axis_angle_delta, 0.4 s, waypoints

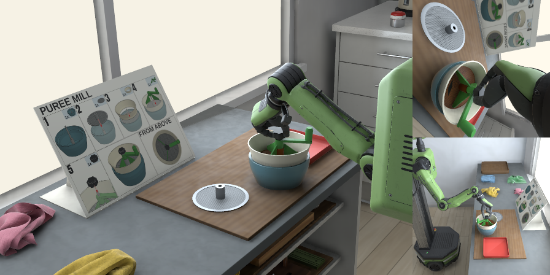R 585 -410 147, -6 -65 -76, 95 18 -24, 14, tips 17 27 125, 16 67 125, 7 45 63, -10 42 56. Base. Camera -190 808 764, 59 -70 -40, -78 -62 -5

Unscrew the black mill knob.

position: 0.0 0.0 0.1; rotation: -0.16 0.76 0.63 0.5; gripper: 1.4; thumb: 0.0 -0.1 0.0; index: 0.0 0.1 0.0; middle: 0.0 0.0 0.0; ring: 0.0 -0.1 0.0
base: 0.0 0.0 0.0
